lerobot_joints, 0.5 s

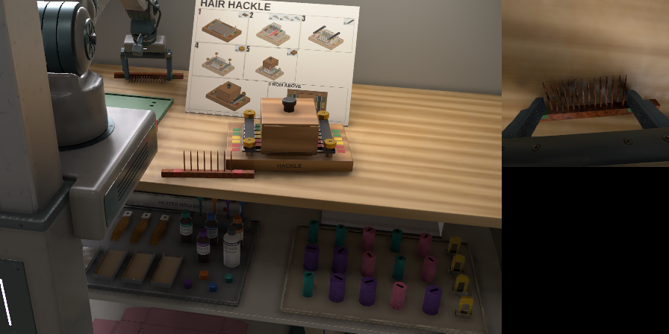R joints -9 81 -6 44 11 41 -9, 803 92 19, 25 5 -97, -17 98 1, 110. Torso joints 585. Base. Camera -883 -466 716, 86 13 -49, 16 -99 2
{"j1.pos": -8.9, "j2.pos": 80.6, "j3.pos": -6.3, "j4.pos": 43.8, "j5.pos": 10.9, "j6.pos": 41.3, "j7.pos": -8.6, "grip.pos": 100, "t1.pos": 585.4, "forward.pos": 0.0, "left.pos": 0.0, "turn_left.pos": 0.0}

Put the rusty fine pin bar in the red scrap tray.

{"j1.pos": -9.0, "j2.pos": 82.1, "j3.pos": -6.5, "j4.pos": 41.5, "j5.pos": 10.9, "j6.pos": 42.1, "j7.pos": -8.1, "grip.pos": 63, "t1.pos": 585.4, "forward.pos": 0.0, "left.pos": 0.0, "turn_left.pos": 0.0}
